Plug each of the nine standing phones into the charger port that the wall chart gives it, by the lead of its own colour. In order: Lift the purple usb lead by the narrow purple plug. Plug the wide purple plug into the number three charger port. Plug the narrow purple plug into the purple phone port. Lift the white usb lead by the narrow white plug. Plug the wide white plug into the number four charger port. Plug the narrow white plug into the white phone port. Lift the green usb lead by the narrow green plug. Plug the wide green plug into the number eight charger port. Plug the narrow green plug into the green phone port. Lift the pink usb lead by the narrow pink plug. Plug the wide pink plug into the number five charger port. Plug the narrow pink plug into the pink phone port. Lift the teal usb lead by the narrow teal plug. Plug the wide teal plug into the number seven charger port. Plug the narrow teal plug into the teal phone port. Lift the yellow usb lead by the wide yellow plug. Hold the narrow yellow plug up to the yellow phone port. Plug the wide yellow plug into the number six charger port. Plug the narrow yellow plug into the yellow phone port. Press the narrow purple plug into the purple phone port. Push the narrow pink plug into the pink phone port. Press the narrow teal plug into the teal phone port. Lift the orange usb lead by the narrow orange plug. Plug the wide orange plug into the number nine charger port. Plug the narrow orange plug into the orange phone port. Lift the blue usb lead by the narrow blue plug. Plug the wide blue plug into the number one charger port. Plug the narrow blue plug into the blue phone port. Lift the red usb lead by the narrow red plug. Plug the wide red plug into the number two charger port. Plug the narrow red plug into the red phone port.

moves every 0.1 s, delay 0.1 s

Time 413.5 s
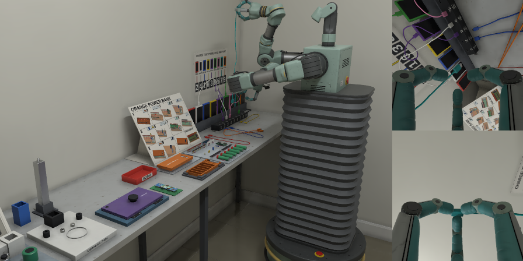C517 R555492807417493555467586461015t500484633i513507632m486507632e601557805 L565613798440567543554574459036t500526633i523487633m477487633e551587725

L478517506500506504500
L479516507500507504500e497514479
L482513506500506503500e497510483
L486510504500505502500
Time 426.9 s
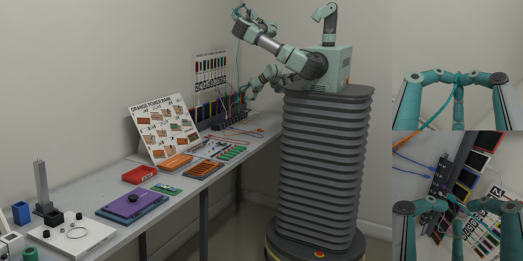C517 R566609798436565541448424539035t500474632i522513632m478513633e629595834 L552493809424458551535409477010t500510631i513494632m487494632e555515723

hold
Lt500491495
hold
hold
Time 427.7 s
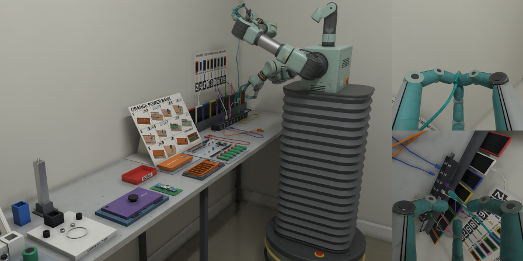C517 R567609799439568540444427538035t500474632i522513632m478513633e628589836 L552493809424458551535409477010t500510631i513494632m487494632e555515723

hold
hold
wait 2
R497506502500502499500e502508497
R493514506499505498500e503511497
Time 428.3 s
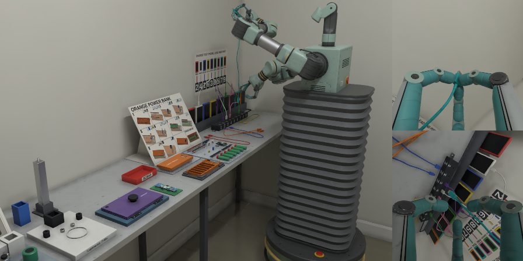C517 R567609799439568541444427538035t500474632i522513632m478513633e628589836 L552493809425458551535409477010t500510631i513494632m487494632e555515723

R490520508498506498500e504511498
R489521509497507498500e503508498
R489520509498507498500e503509498
R490519509498507498500e503511496
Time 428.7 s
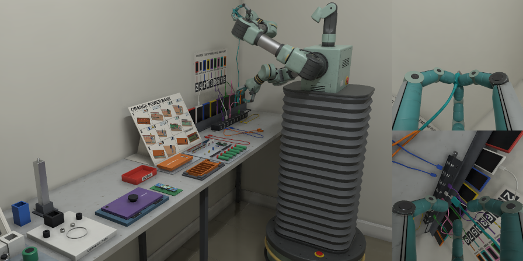C517 R563617803445571543445430545035t500474632i522513632m478513633e628592836 L552493809424458551535409477010t500510631i513494632m487494632e555515723

R494513505e503510496
R498506502e502506498
hold
Lt500492496i474510475m527510473
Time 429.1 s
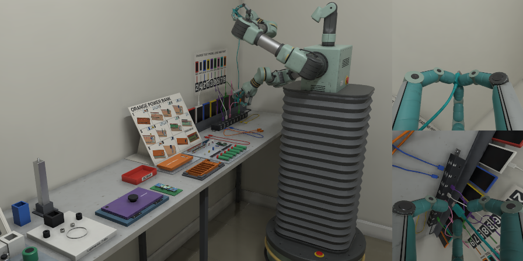C517 R561621804447572545446431548035t500474632i522513632m478513633e629594835 L552494809424458551535409477010t500510631i513494632m487494632e555515723

hold
hold
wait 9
R500497498502501503500t500502500i499499500m502499500
R499496498504501505500t500505499i495497498m505497498
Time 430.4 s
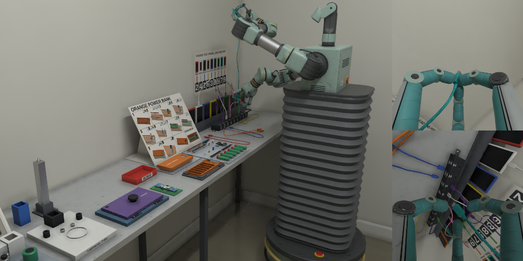C517 R561621804447572545446431548035t500474632i522513632m478513633e629594835 L552493809424458551535409477010t500510632i513494632m487494632e555515723

Rt500506500i496498500m504498500
Rm504498500
Ri497499501m503498501
Rt500502501i497498501m504498501
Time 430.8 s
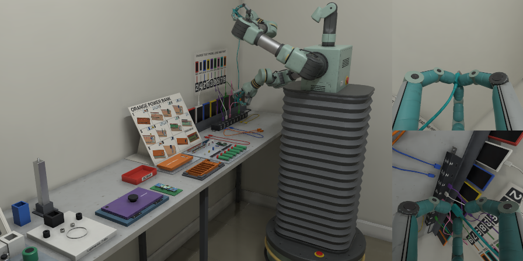C517 R560620804445568548449427546025t500480632i518511632m482510632e629595834 L552493809424458551535409477010t500510632i513494632m487494632e555515723

Rt500503500i496498500m503498500
Rt500502499i497498498m504498498
Rt500506496i492495494m509495494
Rt500501499i498499499m502499499
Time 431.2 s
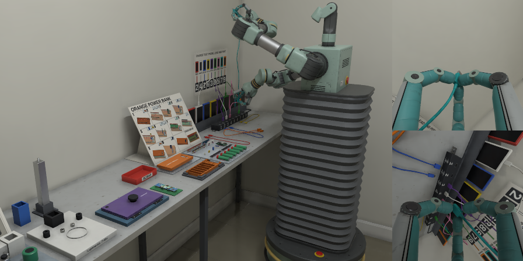C517 R560620804444568548449427546017t500483632i515508632m486508632e629595834 L552493809424458551535409477010t500510632i513494632m487494632e555515723

Rt500504498i495497497m505497497
Rt500498502i502502503m497502502 Lt500493497m527510472
Ri502502503m497502503
Rt500498502m496503503
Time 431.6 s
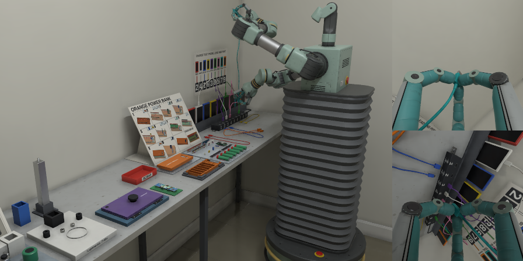C517 R560620804444568548449427546013t500485631i513507631m487507631e629595834 L552493809424458551535409477010t500510632i513494632m487494632e555515723

Rm498502502
Rm500501500
Rm501500499
Ri500500499
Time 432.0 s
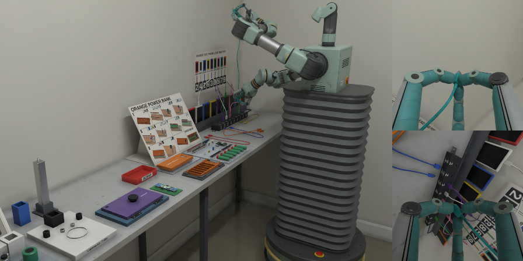C517 R560620804444568548449427546018t500483632i515508633m485509633e629595834 L552493809424458551535409477010t500510632i513494632m487494632e555515723

hold
hold
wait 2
R500499499
hold
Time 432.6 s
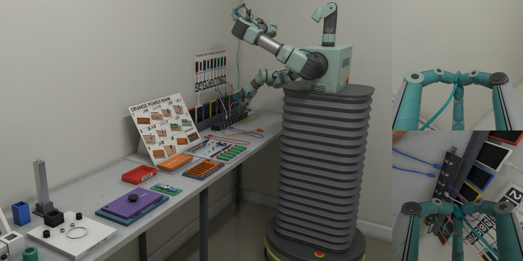C517 R560620804444568548449427546017t500483632i515508632m486509632e629595834 L552493809424458551535409477010t500510632i513494632m487494632e555515723

R500499499
hold
hold
hold
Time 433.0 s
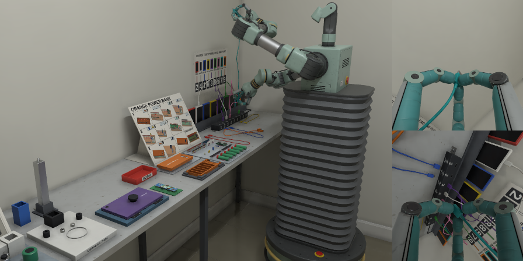C517 R560620804444568548449427546017t500483632i515508632m486509632e629595834 L552493809424458551535409477010t500510632i513494632m487494632e555515723

Rt500505500i496498500m504497500
hold
hold
Rt500504500i501501500m500501500
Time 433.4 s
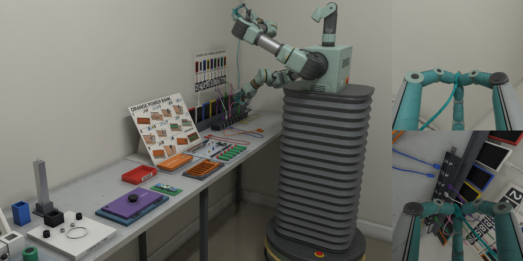C517 R560620804444568548449427546012t500487633i513507633m487507633e629595834 L552493809424458551535409477010t500510632i513494632m487494632e555515723

Rt500502498i495498497m505498496
Rt500508494i486493490m514492489
Rt500513489i478488481m522487481
Rt500515488i477488479m523488479
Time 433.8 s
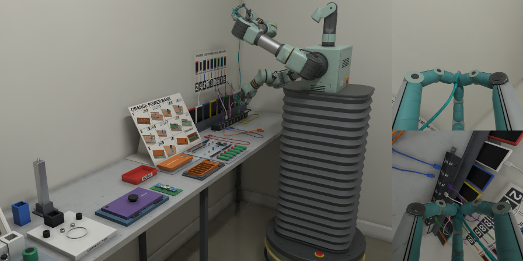C517 R560620804444568548449427546008t500490631i512505632m488506632e629595834 L552493809424458551535409477010t500510632i513494632m487494632e555515723

Rt500514489
Lt500494498i473510474
Ri477489480
hold
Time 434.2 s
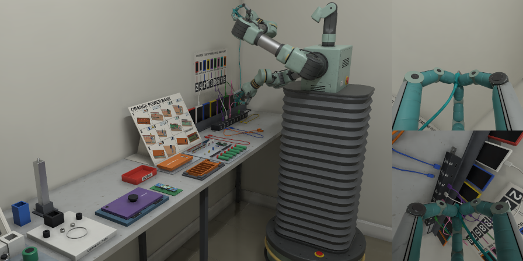C517 R560620804444568548449427546007t500490631i512505632m488506632e629595834 L552493809424458551535409477010t500510632i513494632m487494632e555515723

hold
B502498495
B506491481
B511483463
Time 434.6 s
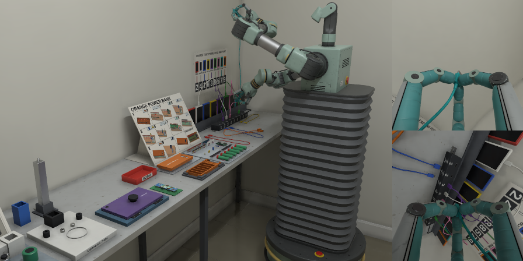C517 R561620806445568548450427546007t500490631i512505632m488506632e631595836 L553493810425458551534409477010t500510632i513494632m487494632e555515727

B515476449
B518474444
B517475448
Ri477490479 B513481460
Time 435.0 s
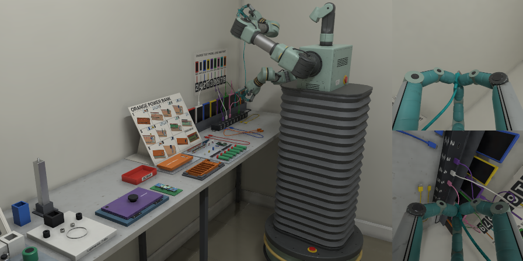C517 R574621833453568556457427553007t500490631i512505632m488506632e649595853 L568494840433459562531409472010t500510632i513494632m487494632e557515757

B506490478
hold
hold
L498498494501500500500
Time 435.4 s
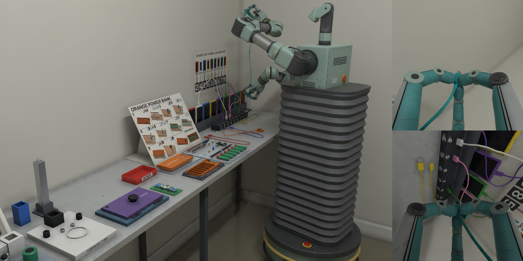C517 R581620842456568558460427555007t500491631i512505632m488506632e653595856 L575493848437458565529409470010t500510632i513494632m487494632e558515763

L501501504
hold
Li473509474m527509471
hold
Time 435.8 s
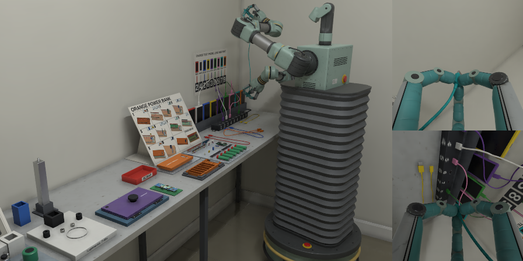C517 R580620842456568558460427555007t500491631i512505632m488506632e654595856 L574494848437458565529409470010t500510632i513494632m487494632e559515764

hold
Ri476491479
hold
hold
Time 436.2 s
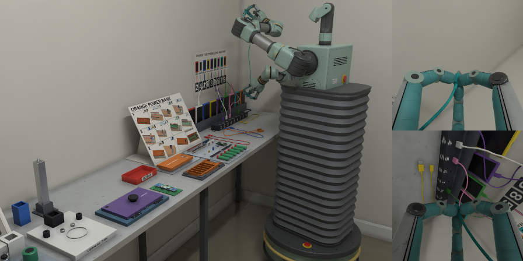C517 R580620841456568558460427555007t500491631i512505632m488506632e654595856 L574493848437458565529409470010t500510632i513494632m487494632e558515764

hold
Re501505498
R501498498e503518491
Re504532482
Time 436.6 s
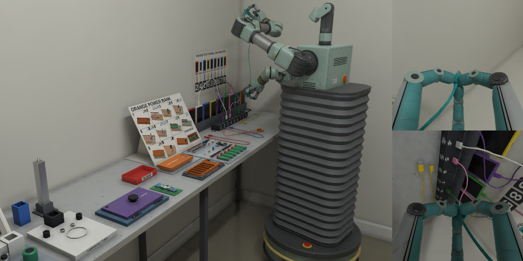C517 R580620842456568558460427555007t500491631i512505632m488506632e654597855 L574494848437458565529409470010t500510632i513494632m487494632e558515764

Re505539475
Re504540472
Re504537470
Re502533470
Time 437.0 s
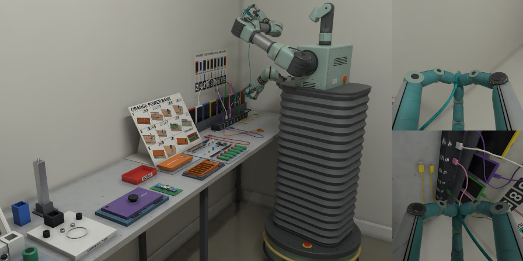C517 R580620841456569558460427556007t500491631i512506632m488506632e655611845 L574493848437458565529409470010t500510632i513494632m487494632e558515764

Ri476491478m524489479e501522478
Lt500495499
hold
hold
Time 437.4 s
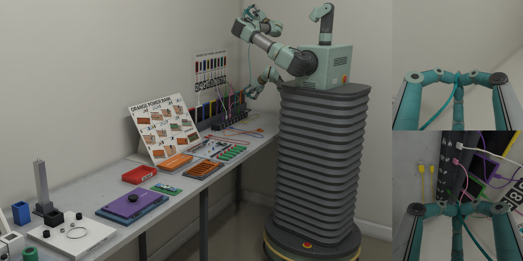C517 R580620841456568558460427556007t500491631i512506632m488506632e656617839 L574494848437458565529409470010t500510632i513494632m487494632e558515764

L493506492501502494500
R502498500 L485515486502504486500
R503494504500499500500 L478529480505507474500
R504488510500497499500 L477541480508508466500
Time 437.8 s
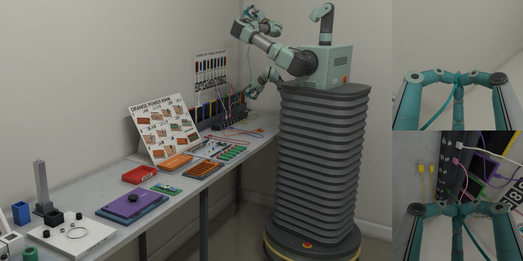C517 R581620842456568558460427555007t500491631i512506632m488506632e656617840 L571497845435463567519407468010t500510632i513494632m487494632e554520762

R508476522499495498500 L481551483511507461500e479556503
R511465535498492497500e512467540 L485555488513505460500e486561508
R515456546497490496500e522444560 L491557492514502459500i473509475e494565514
R516453548496489495500e526439559 L494554495514501461500
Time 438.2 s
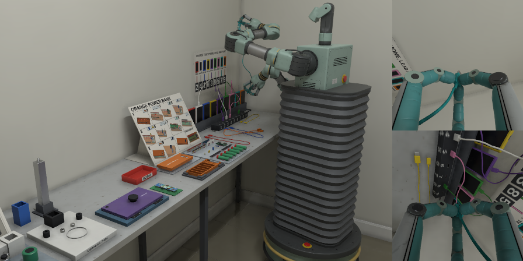C517 R583612850454570554454429553007t500491631i512506632m488506632e660607852 L563515840429487569473414456010t500510633i513494632m487495632e548541764

R513464535t500513490i475492477m524489478e521456539 L498537497510500473500t500494497
L500518497
R502494502
L501499496500499499500
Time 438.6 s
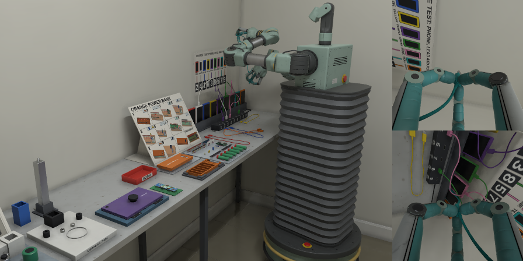C517 R587602862452574548447432552007t500491631i512506632m488506632e666596862 L562528840428501569450431448010t500510633i513494632m487495632e548552766

hold
hold
hold
hold
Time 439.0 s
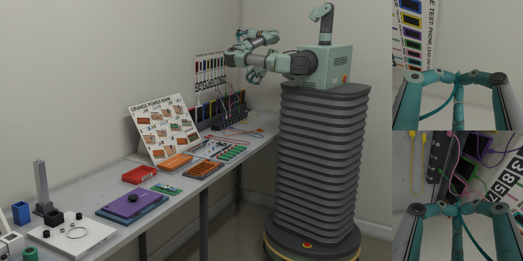C517 R586602861452574548447432552007t500491631i512506632m488506632e666596862 L562528839427502569449431448010t500510633i513494632m487495632e549553767

hold
hold
L501499497
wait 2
Le497495496
Le497485494
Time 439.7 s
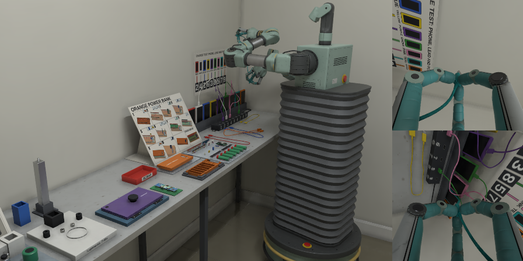C517 R586602861452574548448432552007t500491631i512506632m488506632e666596862 L562528839427502569449431448010t500510633i513494632m487495632e548552767

Le496476491
Rt500512491i474492477m525489478 Le495476490
hold
Li473508475
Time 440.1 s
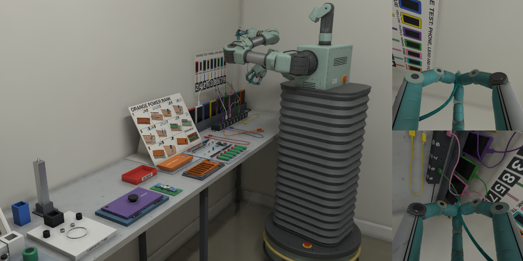C517 R586602861452574548448432552007t500491631i512506632m488506632e666596862 L562528839427502569450431448010t500510633i513494632m487495632e547545764

hold
hold
hold
Re495515489
Re490525480
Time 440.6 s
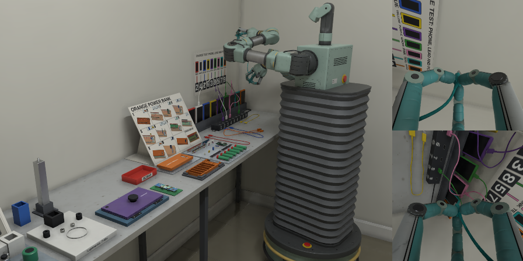C517 R586602862452574548448432552007t500491631i512506632m488506632e665597861 L562528839427502569450431448010t500510633i513494632m487494632e547545764

Re486532473
Re484531471
Rt500511491i474492476m525489477e485528471 Lm527508472
hold
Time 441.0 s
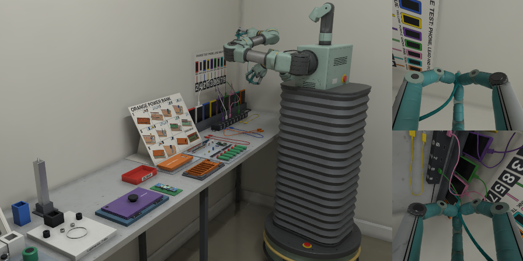C517 R586602861452574548447433552007t500491631i512506632m488506632e661607852 L562529839427502569449431448010t500510633i513494632m487494632e547545764

hold
hold
R502495501500499500500 L502502498501500498500
R505482516499496498500e508479521 L501519498506499487500
